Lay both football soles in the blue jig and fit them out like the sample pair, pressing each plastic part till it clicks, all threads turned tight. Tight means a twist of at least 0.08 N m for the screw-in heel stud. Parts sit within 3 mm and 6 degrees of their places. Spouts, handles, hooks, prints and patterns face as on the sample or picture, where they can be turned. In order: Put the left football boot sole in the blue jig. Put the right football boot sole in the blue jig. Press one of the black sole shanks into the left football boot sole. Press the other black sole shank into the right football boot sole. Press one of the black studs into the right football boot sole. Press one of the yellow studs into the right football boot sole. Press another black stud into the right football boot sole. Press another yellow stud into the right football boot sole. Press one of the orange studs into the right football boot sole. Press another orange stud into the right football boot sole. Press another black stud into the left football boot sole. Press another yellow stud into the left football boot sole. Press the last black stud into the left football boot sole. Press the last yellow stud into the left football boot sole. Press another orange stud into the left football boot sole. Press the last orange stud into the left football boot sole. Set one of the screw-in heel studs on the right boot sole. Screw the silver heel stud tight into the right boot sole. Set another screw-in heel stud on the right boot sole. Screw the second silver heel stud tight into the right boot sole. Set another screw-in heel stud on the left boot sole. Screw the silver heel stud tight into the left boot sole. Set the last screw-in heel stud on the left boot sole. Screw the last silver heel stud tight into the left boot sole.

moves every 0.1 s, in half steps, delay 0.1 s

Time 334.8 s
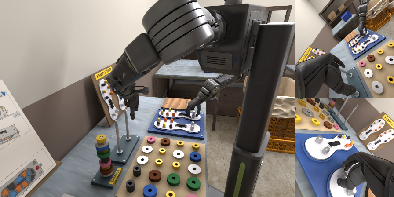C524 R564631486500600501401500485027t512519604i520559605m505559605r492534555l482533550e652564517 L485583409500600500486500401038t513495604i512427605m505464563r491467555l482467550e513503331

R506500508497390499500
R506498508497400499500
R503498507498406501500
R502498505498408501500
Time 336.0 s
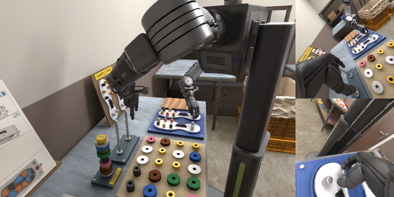C524 R565632487499600501530501405027t512519604i520559605m505559605r492534555l482533550e605550547 L485583409500600500486500401038t513495604i512427605m505464563r491467555l482467550e513503331

R502496499501356497500t500502500i500498500m500497500e339470462
R500498500501356497500t500504500i500496500m500495500e333460449
R502498504501362497500i500496500m500495500e345456439
R502498505503398497500t500504500i500496500m500495500
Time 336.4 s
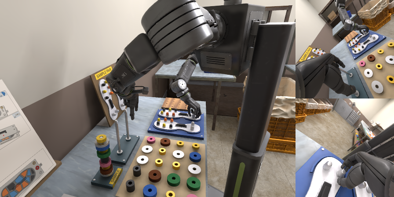C524 R565631486499600499593501463022t512522604i520557605m505556605r492534555l482533550e581547542 L485583409500600500486500401038t513495604i512427605m505464563r491467555l482467550e513503331

R502498505t500503500i500496500m500495500
R502498504502474499500t500503500i500496500m500495500
Rt500503500i500495500m500499499
R503500501t500499500i499500500m500499499
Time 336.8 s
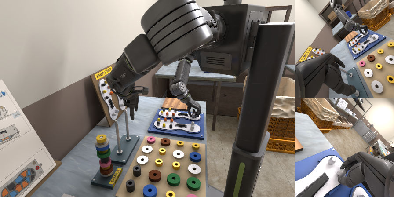C524 R565631486500600500600500497015t512525604i520553605m505551606r492534555l482533550e567543536 L485583408500600500486500401038t513495604i512427605m505464563r491467555l482467550e513503331

R503500501500500500500t501505498i499498499m500496498r500500499
Rt501510497i499496498m500494498r500500497l501500498
R502500499500508500500
R502500499500544500500
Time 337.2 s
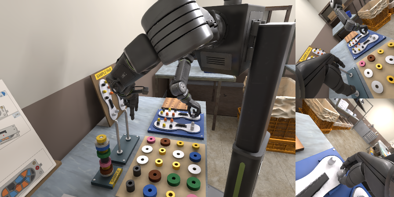C524 R565631487500600500600500498013t513526604i520552605m506550605r492534554l482533549e567543536 L485583409500600500486500401038t513495604i512427605m505464563r491467555l482467550e513503331

R503502501500588500500r500500498l501500498
R503502501500622500500i499496499r500500498e592506556
R503502503500638500500r500500498l500500498
R503502503501644502500t502511497i499495499m499495498r500500498l500500498
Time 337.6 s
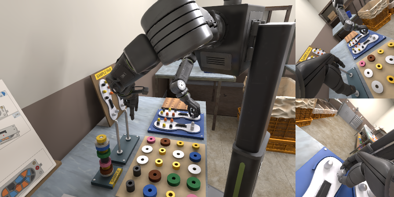C524 R565631486500600500589500453012t512526604i520552605m506550605r492533551l483533547e575544541 L485583409500600500486500401038t513495604i512427605m505464563r491467555l482467550e513503331

R503502503501646502500t502512497m499494498r500500498e628498549
R503502501498644501500t502513496i499494498r500500498l500500498
R503502501498642501500l500501498
R504500500498630501500r499501499
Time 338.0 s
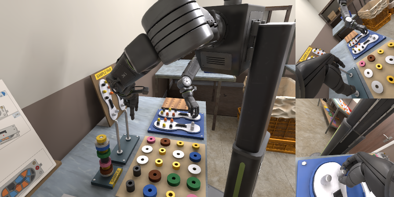C524 R565632487500600501529501404012t512526604i520551605m505549605r492533549l482533544e594544549 L485583409500600500486500401038t513495604i512427605m505464563r491467555l482467550e513503331

R504500500498618501500t503513496
R504500498497604503500
R503500497497596503500
R503500497499592503500r500501499l500501499
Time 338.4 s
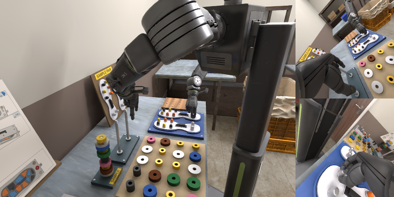C524 R565632487501600501465501406011t512526604i520552605m505549605r491534548l482534543e612544550 L485583409500600500486500401038t513495604i512427605m505464563r491467555l482467550e513503331

R504500498498592501500
R504500498499596503500
R504500498501600502500
R504500498501608502500
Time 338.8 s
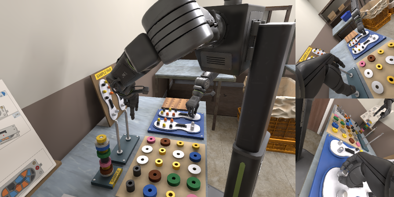C524 R565632487501600500424500435012t511526604i520551605m505549605r492535547l482535543e630551544 L485583409500600500486500401038t513495604i512427605m505464563r491467555l482467550e513503331

R504500498501618502500
R502500499501630502500e591564364
R502500499501638502500
R502500499503646503500
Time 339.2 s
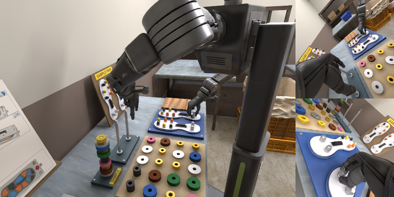C524 R565632487501600499400501493012t510526604i520551604m505549605r492535547l482535543e647560527 L485583409500600500486500401038t513495604i512427605m505464563r491467555l482467550e513503331

R502500499503648503500t504510497i500497499m500496498r500501500e528568311
R502500499503650501500t501504500i500499500m500499500e506562285
R502498499503642501500t500499500i500501500m500501500r500499500e486546259
R504500498502604499500i500502500m500501500r500499500
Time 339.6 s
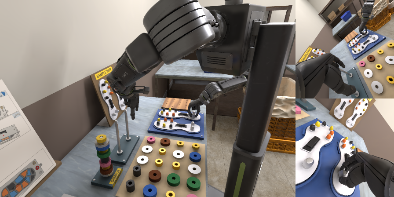C524 R565632487500600499419500558012t510525604i520551604m505549605r492535547l482535543e653571499 L485583409500600500486500401038t513495604i512427605m505464563r491467555l482467550e513503331

R506500499502562499500t502499500i500503500m500502500e484510374
Rt501498499i500503500m500502499
Rt501495500i500505500m500505499r500500501l500500501
Rt502497500m500508499r500500503l500499503
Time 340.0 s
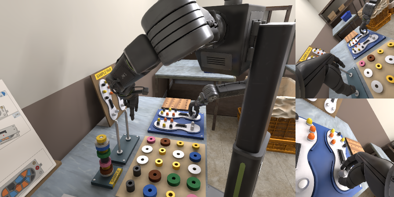C524 R565632486500600500452500588018t510523604i520554604m505553605r492535547l482535543e651574476 L485583408500600500486500401038t513495604i512427605m505464563r491467555l482467550e513503331

Rt502498501i500504501m500506500r500501504l500498505
R500500500500476500500r500499505l500499503e512492508
R500500500500434500500r500500503
R500498500500394500500t501500500r500500503l500500501
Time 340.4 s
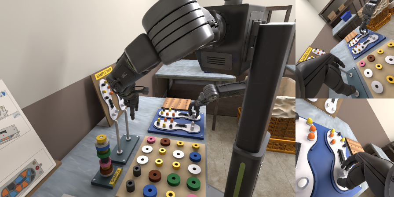C524 R565632486500600500448500585027t512520604i520559605m505559605r492534552l482533547e651574475 L485583408500600500486500401038t513495604i512427605m505464563r491467555l482467550e513503331

R501498502500370500500r500500502
R501498502500360500500l500500501
R503498501500358500500r500500501l501500501
R503498503498360501500r500500501l501500501
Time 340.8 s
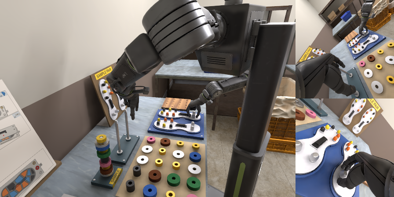C524 R564632486500600501405500533027t513520604i520559605m505560605r492534554l482533548e656569497 L485583409500600500486500401038t513495604i512427605m505464563r491467555l482467550e513503331

R505498502497366499500l500500501
R505498507497374499500l500500502
R505498507499386498500
R504498509499396498500
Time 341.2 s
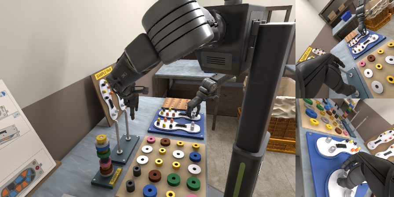C524 R564632485500600501408500461027t513520604i520559605m505560605r492534555l482533549e647560527 L485583409500600500486500401038t513495604i512427605m505464563r491467555l482467550e513503331

R505498507497404499500
R503498507497408499500
R502498505497408499500
R502498504500404500500
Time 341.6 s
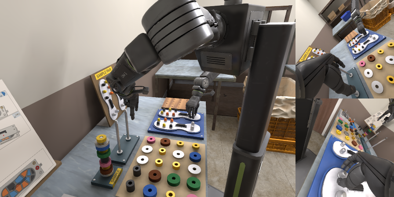C524 R565632486500600501441500419027t513520604i520559605m505560605r492534555l482533550e632553542 L485583409500600500486500401038t513495604i512427605m505464563r491467555l482467550e513503331

R501498502500398500500
R503498501499386498500
R502498499499374498500
R502498499499364498500
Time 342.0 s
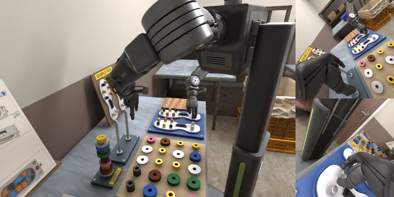C524 R565632487500600501493501400027t513520604i520559605m505560605r492534555l482533550e616549547 L485583409500600500486500401038t513495604i512427605m505464563r491467555l482467550e513503331

R501498497499358498500e364500483
R502498499499356498500
R500498500501354497500e349484466
R500498500501354497500t500505500i500495500m500496500e334464455
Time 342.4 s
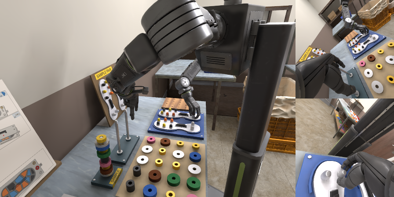C524 R565632486499600500564501424027t513520604i520559605m505560605r492534555l482533550e596550546 L485583409500600500486500401038t513495604i512427605m505464563r491467555l482467550e513503331

R501498502501354497500e328452442
R502496504501378497500i500494500m500496500e354450442
R501498508504422498500t500504500i500494500m500496500
Ri500498500m500496500
